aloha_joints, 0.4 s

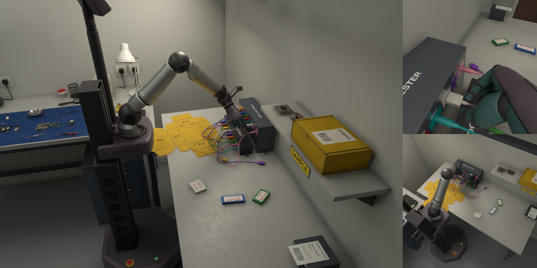R joints -1 48 23 88 103 -62 -15, 663 31 973, 50 0 -87, 0 -100 0, 4, tips 15 32 124, 16 60 126, 6 43 74, -10 40 66, -21 39 59. Torso joints 726. Base. Camera 205 -1341 1819, 13 84 -53, 98 -17 -4
[-0.018, 0.834, 0.395, 1.531, 1.790, -1.077, -0.260, 0.04, 0.015, 0.032, 0.124, 0.016, 0.060, 0.126, 0.006, 0.043, 0.074, -0.010, 0.040, 0.066, -0.021, 0.039, 0.059, 0.726, 0.000, 0.000, 0.000]

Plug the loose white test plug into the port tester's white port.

[-0.018, 0.834, 0.395, 1.532, 1.790, -1.077, -0.260, 0.00, 0.015, 0.040, 0.123, 0.017, 0.050, 0.123, 0.006, 0.043, 0.073, -0.010, 0.040, 0.065, -0.021, 0.039, 0.058, 0.726, 0.000, 0.000, 0.000]
